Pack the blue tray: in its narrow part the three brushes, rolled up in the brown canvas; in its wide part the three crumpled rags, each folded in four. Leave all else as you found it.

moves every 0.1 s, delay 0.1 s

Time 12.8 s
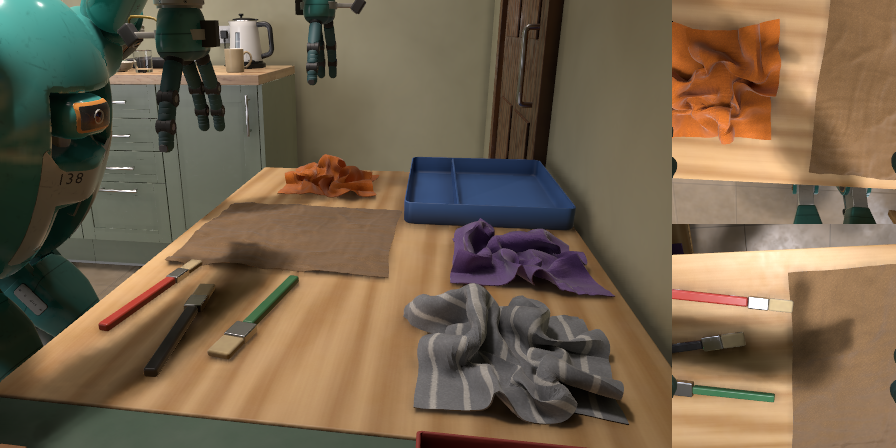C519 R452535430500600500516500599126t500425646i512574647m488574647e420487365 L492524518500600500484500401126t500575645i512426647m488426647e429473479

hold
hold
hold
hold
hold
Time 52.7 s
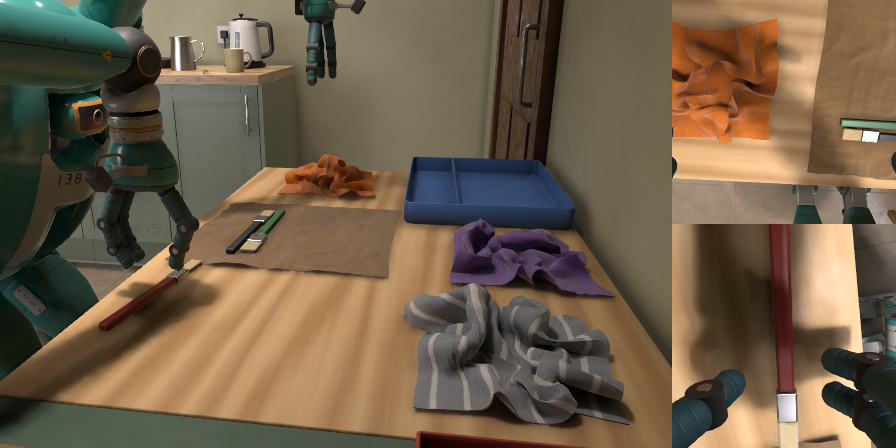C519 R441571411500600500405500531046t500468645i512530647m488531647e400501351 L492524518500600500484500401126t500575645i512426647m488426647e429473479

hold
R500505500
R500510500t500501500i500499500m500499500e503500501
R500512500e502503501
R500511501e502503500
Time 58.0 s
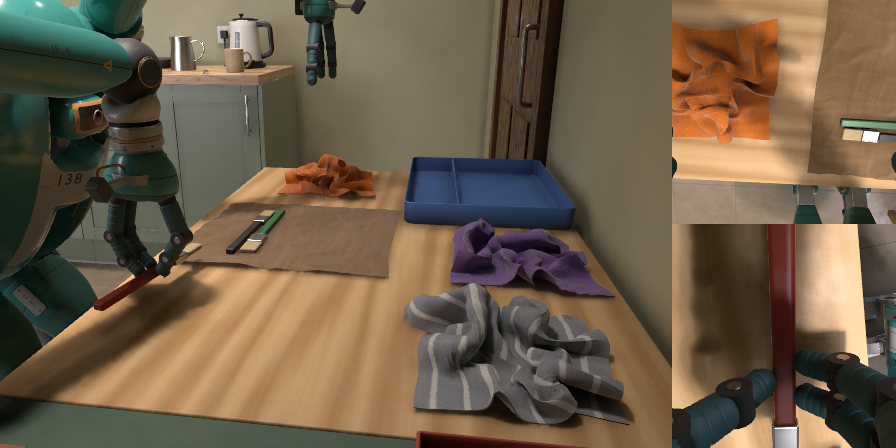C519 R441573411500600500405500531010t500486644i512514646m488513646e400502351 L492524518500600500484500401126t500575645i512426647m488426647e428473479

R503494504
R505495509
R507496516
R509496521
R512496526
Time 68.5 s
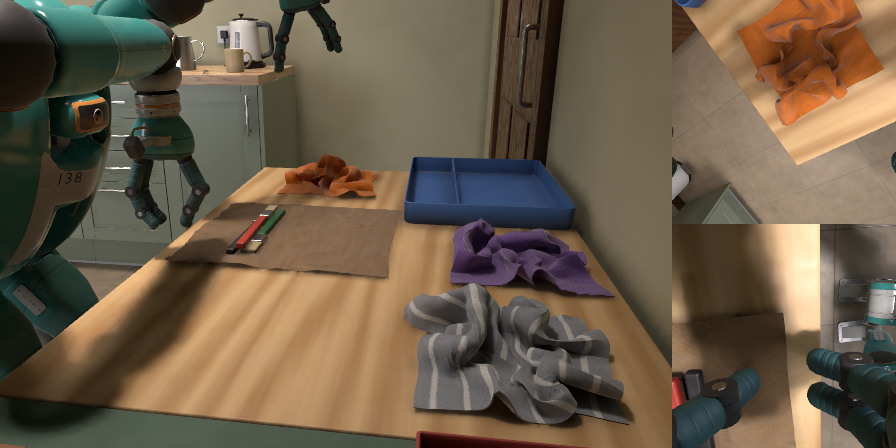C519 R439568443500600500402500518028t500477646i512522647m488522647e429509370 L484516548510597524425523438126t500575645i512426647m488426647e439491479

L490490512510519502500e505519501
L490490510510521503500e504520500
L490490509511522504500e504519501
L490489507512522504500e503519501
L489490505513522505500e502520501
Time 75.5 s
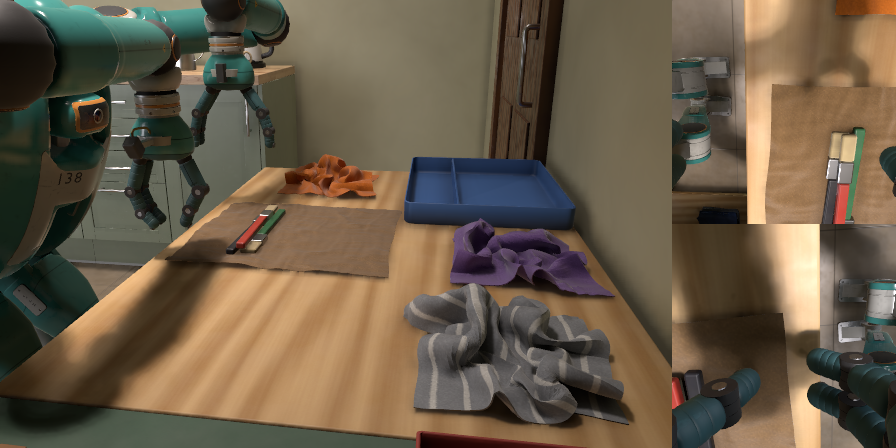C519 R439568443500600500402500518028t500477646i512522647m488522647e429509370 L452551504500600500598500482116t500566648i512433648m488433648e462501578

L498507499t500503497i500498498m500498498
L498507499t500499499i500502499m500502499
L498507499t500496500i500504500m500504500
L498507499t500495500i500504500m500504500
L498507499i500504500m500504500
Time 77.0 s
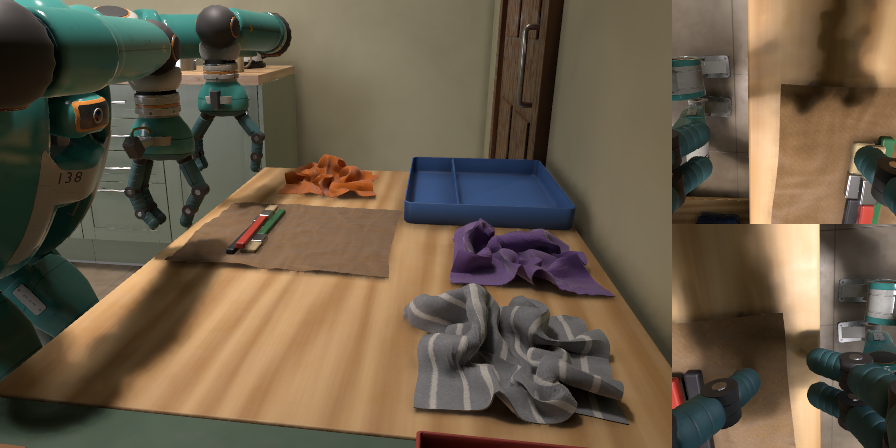C519 R439568443500600500402500518028t500477646i512522647m488522647e429509370 L449562503500600500598500482085t500551646i512449647m488449647e463507576

L499507499i500505500m500505500
L499507499t500495500i500505500m500505500
L499507499i500505500m500505500
L499506500t500495500i500505500m500505500
L500507500i500505500m500505500
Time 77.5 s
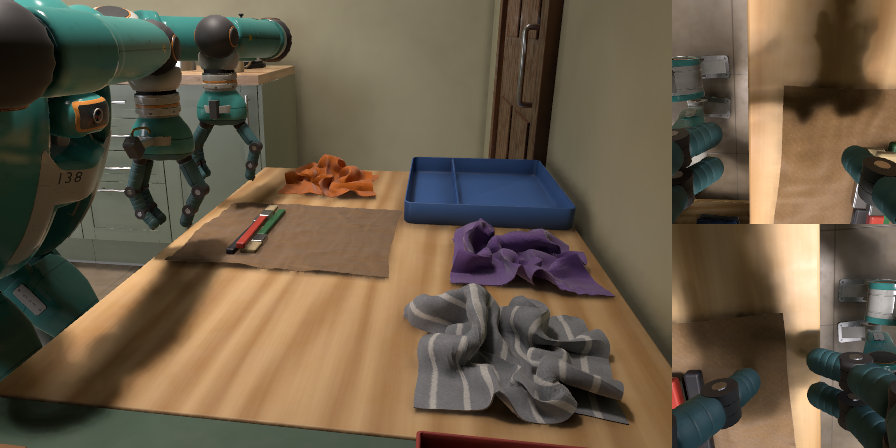C519 R439568443500600500402500518028t500477646i512522647m488522647e429509370 L448566502500600500598500482071t500543646i512456647m488456647e464510575

L500507500t500496500i500505500m500505500
L499507500t500496500i500505500m500505500
R500501500 L499506500t500495500i500505500m500505500
R500503500 L500506500t500495500i500505500m500505500
R500505500500500501500 L500507500t500495500i500505500m500505500
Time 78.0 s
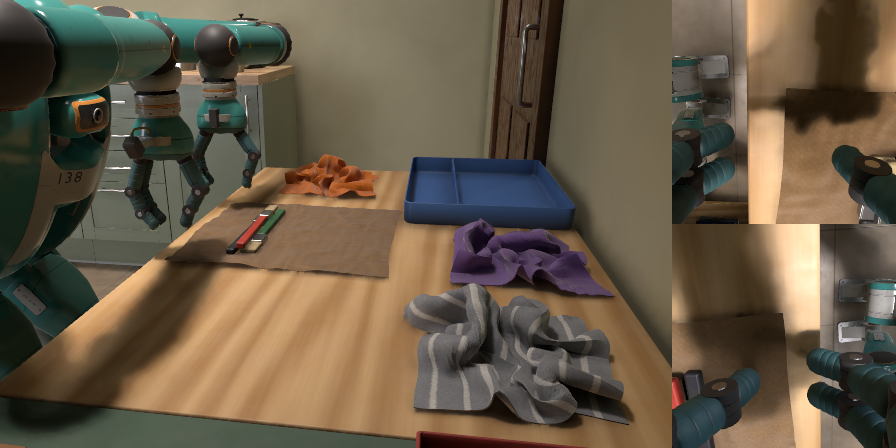C519 R439569443500600500402500518028t500477646i512522647m488522647e429509370 L448570502500600500598500482057t500537646i512463647m488463647e463512576

R500506500t500501500i500499500m500499500 L500507500t500494500i500505500m500505500
R500507500500500501500 L500507500t500494500i500505500m500505500
R499508500 L500507500t500494500i500505500m500505500
R499509500500500501500 L500507500i500505500m500505500
R499510500t500501500i500499500m500499500 L500507500500500501500t500495500i500505500m500505500
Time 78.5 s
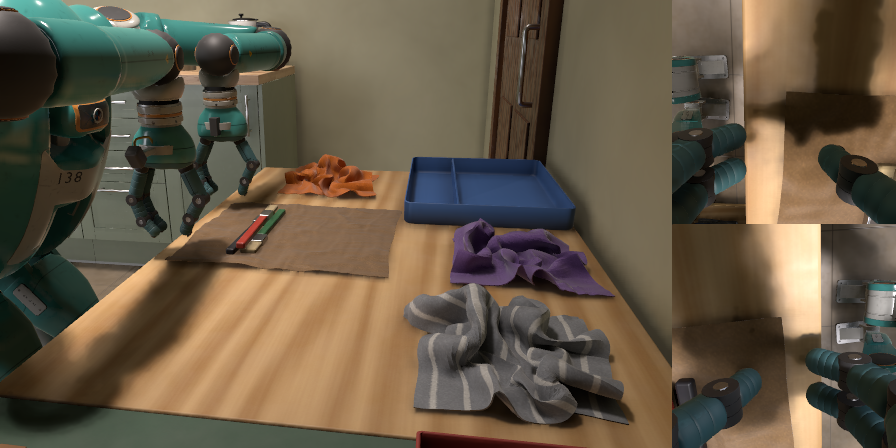C519 R439572443499600500402499518026t500478646i512521647m488521647e429511370 L448573502500600500598500482042t500529646i512470647m488470647e463515576

R500510499 L500507500500500502500i500506500m500506500
R500509499500500501500t500501500i500499500m500499500 L500507499t500493498i500505499m500505499
R500508500 L500506499t500482493i500513496m500513496
R500507500 L500505500500500501500t500496499i500503499m500503499
R500506500 L501505500t500491497i500508498m500508498
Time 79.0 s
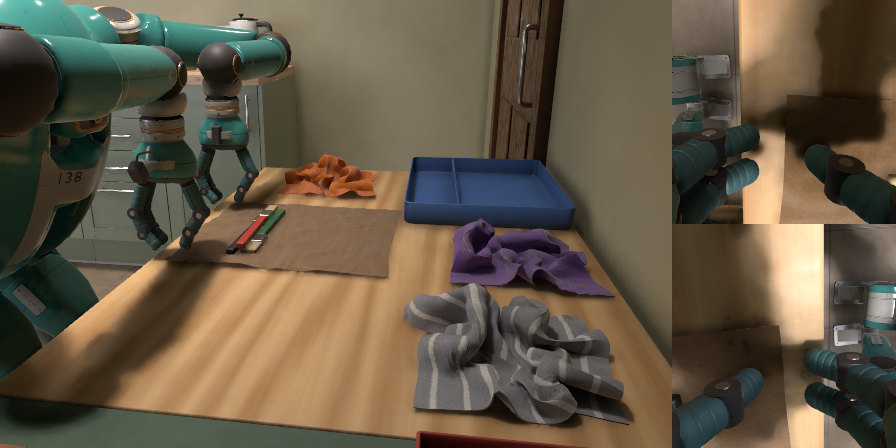C519 R438577443497600500402497518024t500479645i512520647m488520647e428514370 L448577502498600500598502482021t500518644i512479646m488479646e463517576

R500505500 L500505500t500508503i500497502m500497502
R500505500 L500504500
R500504500 L500503500
hold
R500501500
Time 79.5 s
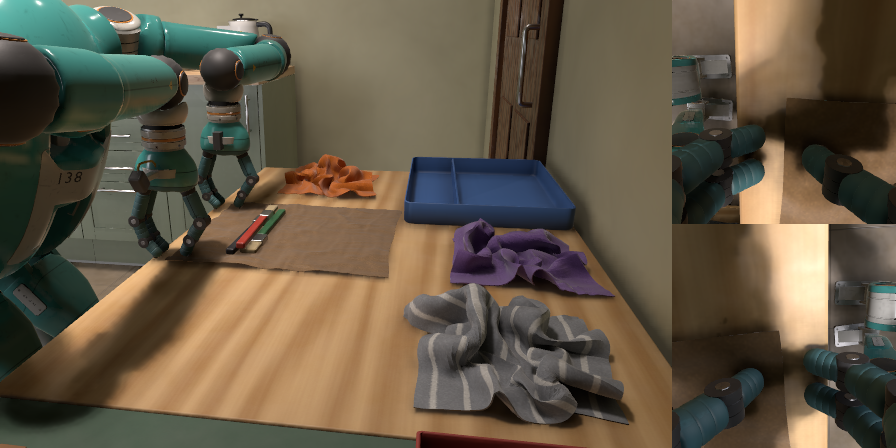C519 R438580443497600500402497518024t500479645i512520647m488520647e428516370 L448579502497600500598503482023t500520645i512480646m488480646e463518576

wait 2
L500501501
R500502500 L500502500t500498500i500502500m500502500
R501502500t500504499i500496499m500496499 L501502500t500495499i500504499m500504499
Rt500503500i500496500m500496500 L502501500t500498500i500503500m500503500
R502501500t500505499i500495499m500495499 L503501500t500497499i500502499m500502499
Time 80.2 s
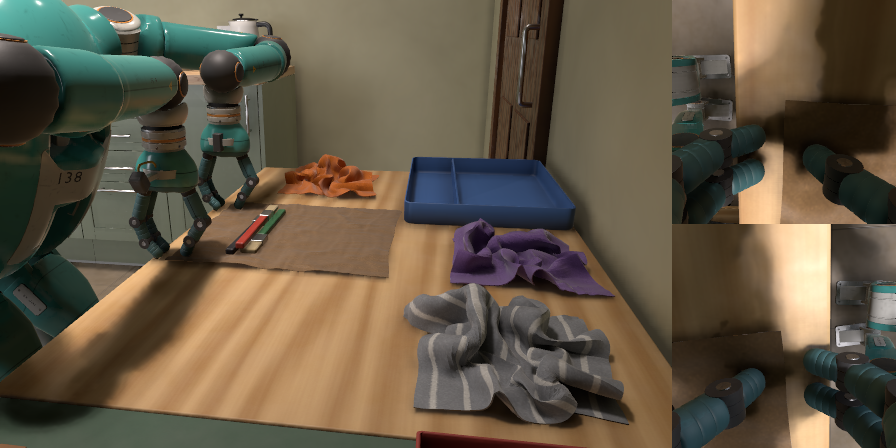C519 R439580443497600500402497518022t500480645i512519647m488519647e428516370 L448580502497600500598503482021t500519645i512481646m488481646e463519576

R503501500t500514495i500489496m500489496 L504501499t500489496i500509497m500509497
R504501499t500503501i500497500m500497500 L504501499t500498501i500504500m500504500
R505501499t500501500i500498500m500498500 L504500499t500500502
R505500499t500508497i500492498m500492498 L505499499t500501503i500501502m500501502
R505500499t500501502i500498501m500498501 L505500500t500498501i500503501m500503501
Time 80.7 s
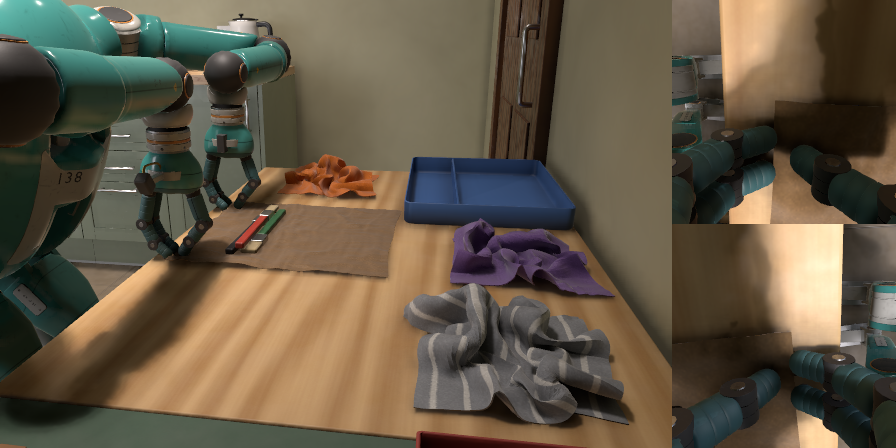C519 R440580443497600500402497518006t500489643i512512645m488512645e428516370 L450580502497600500598503482009t500513644i512487646m488487646e463519576

Ri500499502m500499502 L504501500t500497501i500504501m500504501
R502500500t500498503i500500502m500500502 Lt500496501i500505500m500505500
Rt500502502i500497501m500497501 Lt500497501i500505500m500505500
R501501500t500503501i500496500m500496500 L500501500t500496501i500506500m500506500
Rt500504500i500496500m500495500 Lt500495500i500505500m500505500
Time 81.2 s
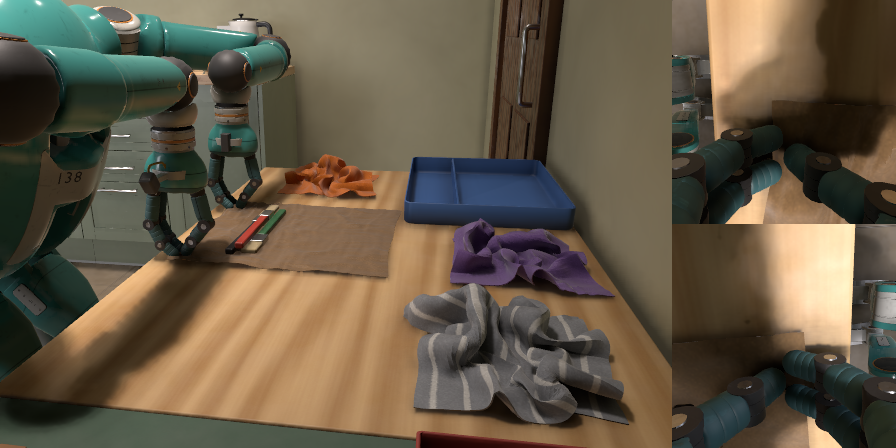C519 R442580442497600500402497518000t500493645i512507646m488507646e428516370 L452580502498600500598502482000t500508645i512492647m488492647e463518576

Rt500504500i500495500m500495500 Lt500495500i500506500m500506500
Rt500504500i500495500m500495500 Lt500492496i500507497m500507497
Rt500507496i500494497m500494497 Lt500480488i500517491m500517491
Rt500520488i500484491m500483491 Lt500470479i500524485m500525485
Rt500530479i500476485m500475485 Lt500471480i500524485m500525485
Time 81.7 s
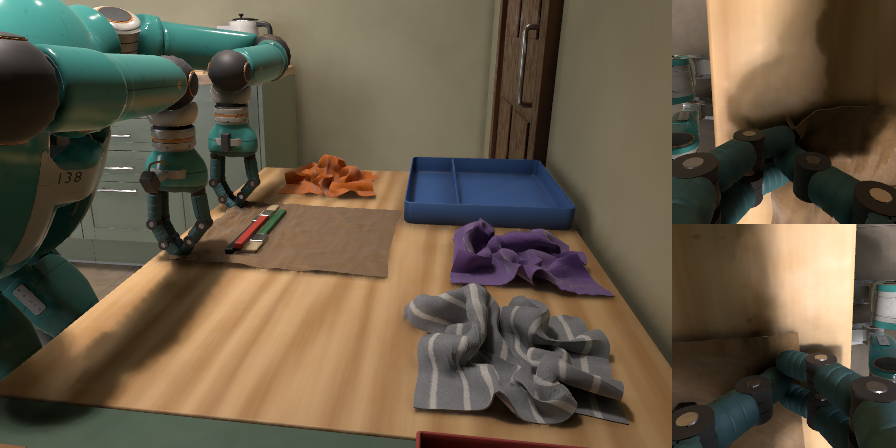C519 R442580442497600500402497518000t500496646i512503647m488503647e429516370 L452580502497600500598503482000t500502644i512499646m488498646e463518576

Rt500530479i500475485m500475485 Lt500474481m500523486
Ri500478487m500477486
Rt500524482 Lt500481485i500516490m500516490
Rt500519485m500485490 Lt500482486
Rt500518486i500485491 Lt500481486i500516490m500516490
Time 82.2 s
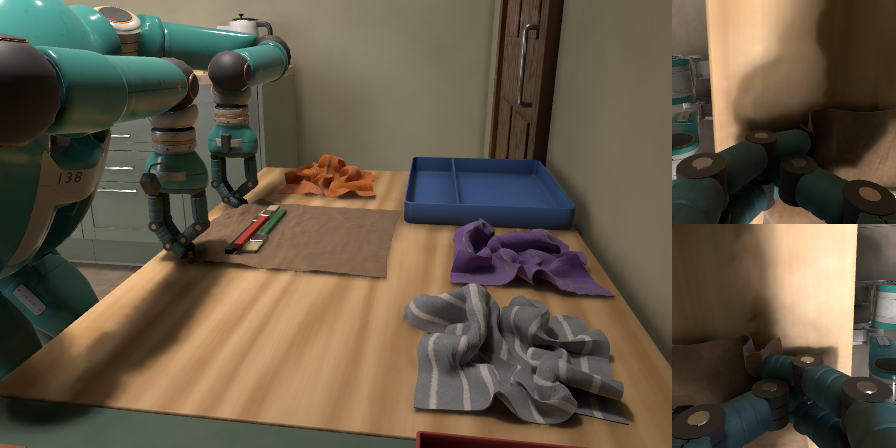C519 R442580442497600500402497518000t500508640i512494642m488493642e428516370 L452580502497600500598503482000t500492640i512507642m488507642e463519576

Rt500519486i500484491m500484491 Lt500483488
Rt500517488
Ri500484490m500484490 Li500516490
Rt500517487i500483489
Rm500484489 Lm500516490
Li500516490
hold
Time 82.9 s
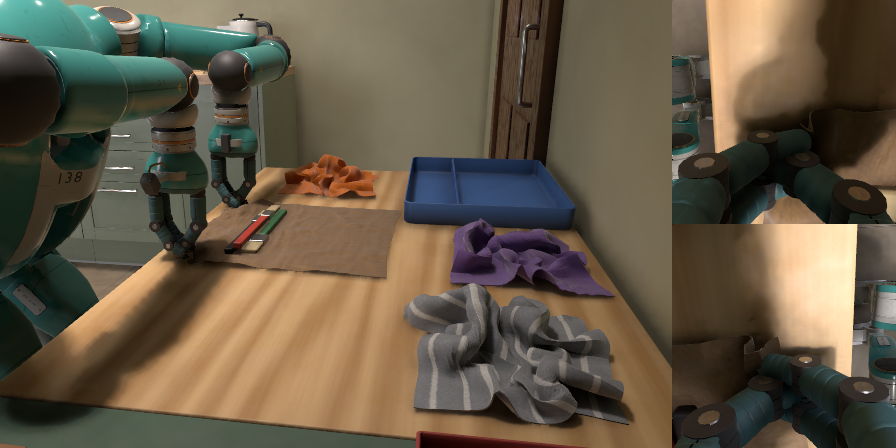C519 R442580442497600500402497518000t500510639i512493642m488493642e429516370 L452580502497600500598503482000t500490640i512507642m488507642e463519576

Lt500483487
hold
hold
Lt500483486i500517489
hold
hold
Ri500484490m500484490
Li500516490
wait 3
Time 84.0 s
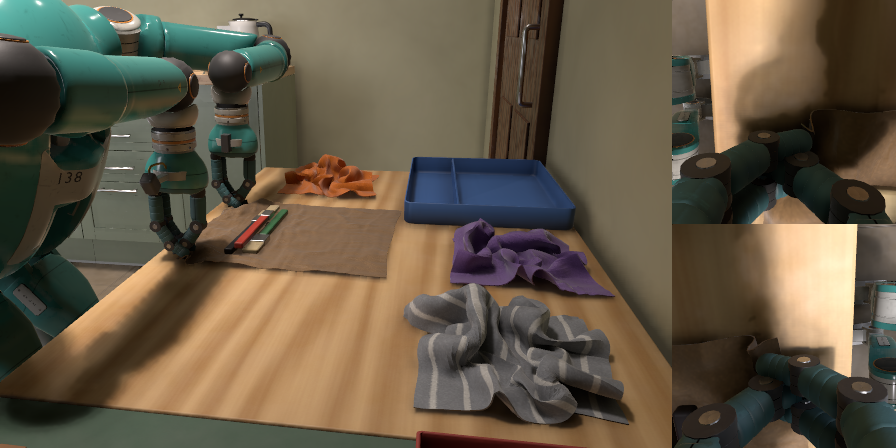C519 R442580442497600500402497518000t500510639i512492642m488492642e428516370 L452580502497600500598503482000t500490639i512508642m488508642e463519576

hold
R500497500 L501497500
R501494500 L501494500
R502493500 L502493500
R502493499 L502493499
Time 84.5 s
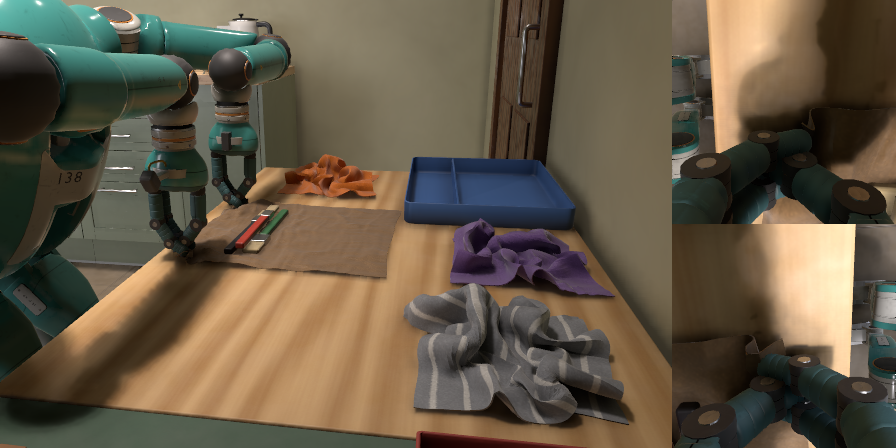C519 R442579442497600500402497518000t500510640i512493642m488492642e429515370 L452579502497600500598503482000t500489640i512507643m488507642e463518576

R503492499501500501500 L503492499500500501500
R504491499501500503500 L504491499500500503500
R506492499501500505500 L506491499501500505500
R507492499501500507500t500485506i500512504m500512504 L506492499502500507500
R508491499501500509500 L507491498501500509500
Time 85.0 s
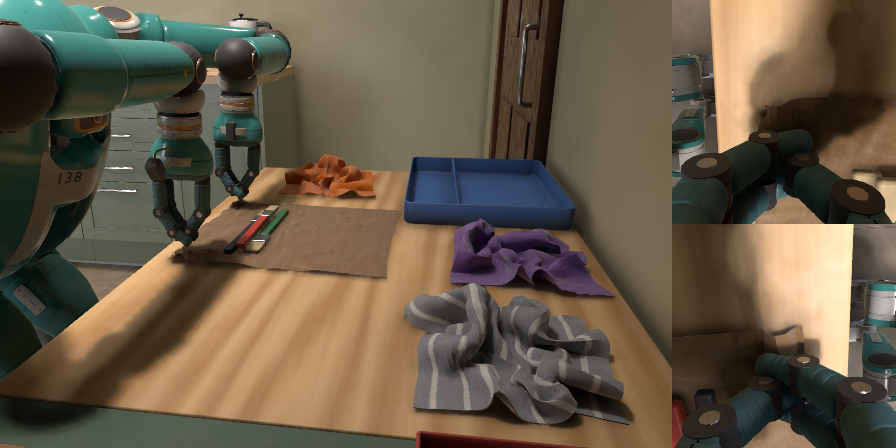C519 R444575442493600501402493518000t500510639i512492642m488492642e429513370 L454575501493600501598507482000t500490639i512508642m488508642e463515576

R507491499501500510500m500511504 L508491499501500510500
R505494500501500507500i500509504 L505495500501500507500t500515506i500488504m500488504
Rt500487506
Ri500509504 Lt500514505m500490504
Ri500509504m500510504 L500500500i500491504m500491504
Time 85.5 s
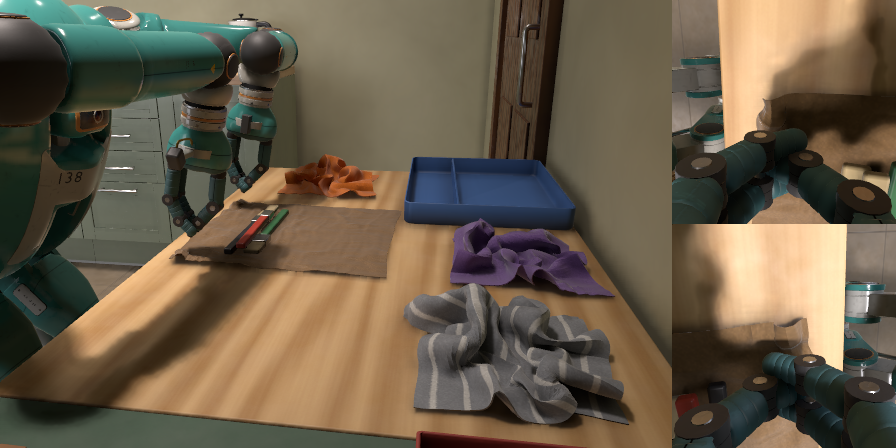C519 R447571442480598503404480518000t500507639i512496643m488495643e430512371 L456571501481598503596520482000t500493640i512505643m488505643e464515574

Rt500487505i500510504
hold
Rt500486505 Lt500513505i500490504m500490504
Rm500511504
R499500500500500499500i500511505 L499499500500500499500t500513505
R496498500500500496500t500484506i500514505m500514505 L496497501500500496500t500515506i500487505m500487505
R493496501499500494500i500515505m500515505 L493496501499500494500t500516505i500486505m500486505
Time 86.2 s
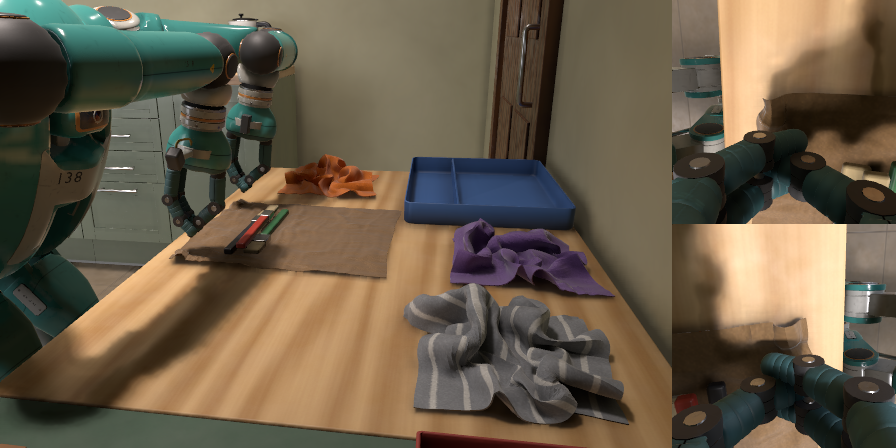C519 R446571442481598503404481518000t500506639i512495643m488495642e430512371 L456571501481598503597519482000t500494639i512505643m488505643e464515574

R492494501499500494500t500479505i500520505m500520505 L492495501499500494500t500520505i500481505m500481505
R492494501499500494500t500485505i500517506m500517506e498491497 L493495501499500494500t500515505i500484506m500484506
R493495501499500493500t500478506i500522507m500522507 L493495501499500493500t500521506i500478507m500478507e500492503
R492495501499500493500t500481506i500520507m500519507 L492495501499500493500t500518506i500480507m500480507
R492495501499500494500t500476506i500524507m500524507 L492495502499500494500t500523506i500476507m500476507
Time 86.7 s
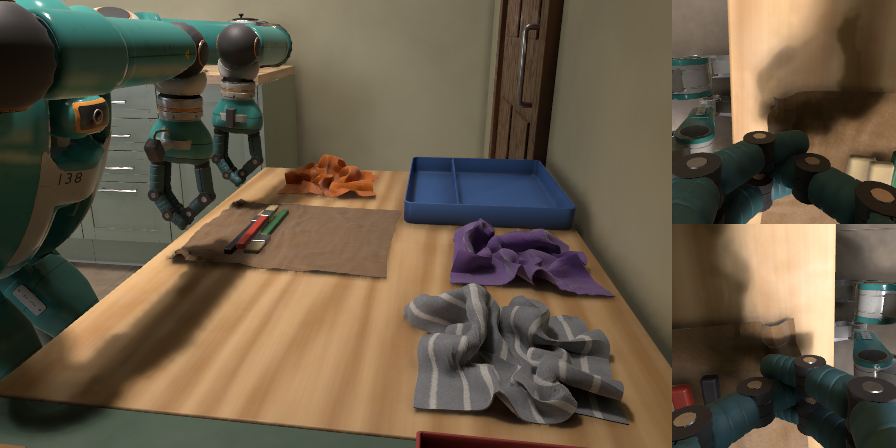C519 R443569442492600501402492518000t500504637i512495641m488495641e429509370 L453569502493600501598507482000t500496637i512506641m488506641e464512575

R494496501499500495500i500525508 L494496502499500495500t500523507i500476508
Rt500477507 L497498501499500497500t500523507m500476508
R499499500500500499500 Li500475509
Rt500477508m500525510 Lm500475509
Lt500523508
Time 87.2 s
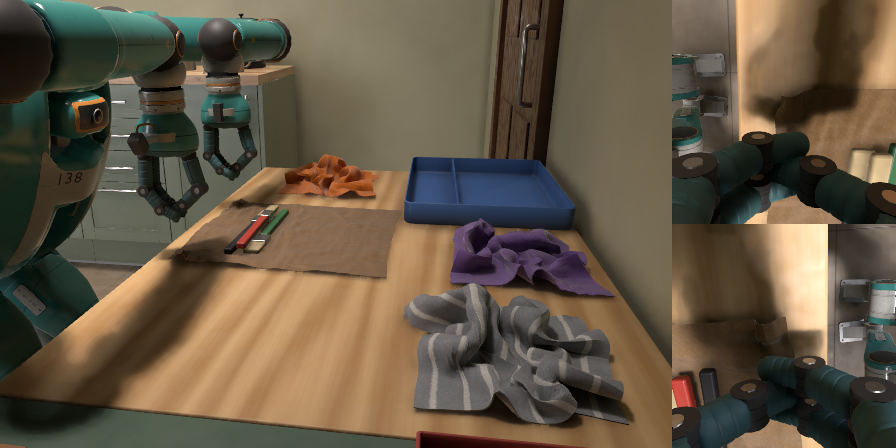C519 R440567442500600500402500518000t500501635i512494639m488494638e428507369 L450567502501600499598499482000t500499635i512506639m488506639e463510576

Rt500477508i500527510m500526510 Lt500523507
Rt500467511i500533512m500533512
Rt500450513i500554515m500555515
Rt500429510i500569513m500569513 Lt500523507m500474510
Rt500448499i500551499m500551499
Rt500471496i500534493m500533493
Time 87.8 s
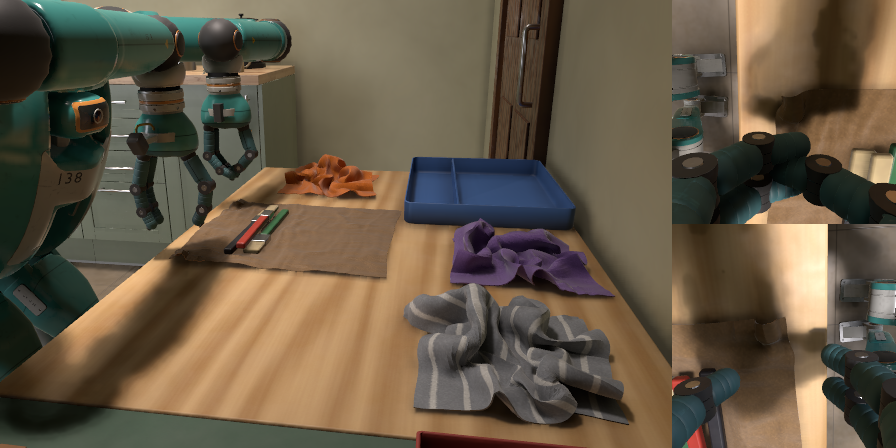C519 R440567442500600500402500518072t500453649i512542654m488543654e428507369 L450567502500600499598499482000t500500634i512506638m488506638e463510576

Rt500487496
Rt500495499 Lt500522508
Ri500502499 Li500473510
Rt500501500i500500499m500500499 Lt500520507m500473510
Lt500527510i500466513m500467513
